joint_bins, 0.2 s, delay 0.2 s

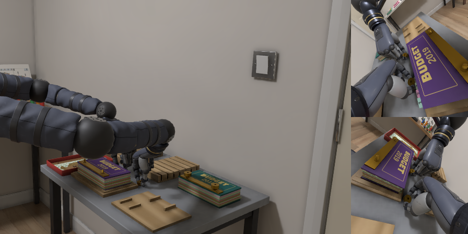R joints 76 32 -86 66 115 -64 -68, 598 -124 15, 0 0 -100, -3 100 0, 8, tips 15 31 124, 15 64 125, 6 44 71, -10 40 63, -21 40 57. L joints 78 24 -91 80 94 -47 -22, 574 -6 15, -1 0 -100, -30 95 0, 8, tips 15 -30 124, 15 -63 125, 6 -43 70, -10 -40 62, -21 -40 56. Torso joints 604. Base. Camera 104 -1150 482, 50 84 -21, 86 -51 4

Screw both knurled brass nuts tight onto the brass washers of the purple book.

132 130 129 132 128 124 133 0 128 127 128 128 129 128 128 128 127 128 128 127 128 128 127 136 130 130 133 131 122 133 0 127 132 129 127 124 129 128 128 127 128 128 128 128 128 127 127 128 128 128
